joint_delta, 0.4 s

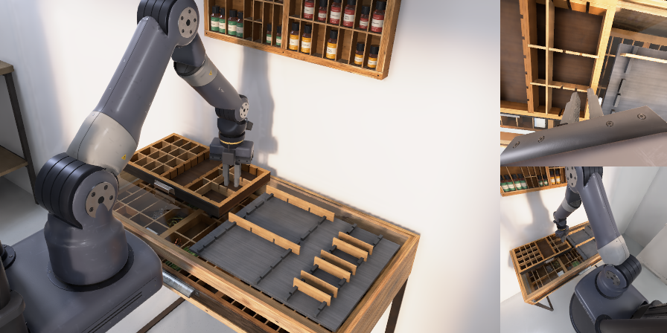R joints -4 51 84 0 44 -22, 542 30 63, 1 0 -100, 43 -90 0, 17. Torso joints 506. Base. Camera -343 -670 780, 70 50 -51, 60 -80 3

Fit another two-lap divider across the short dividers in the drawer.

R559477551496475273500 B500500500
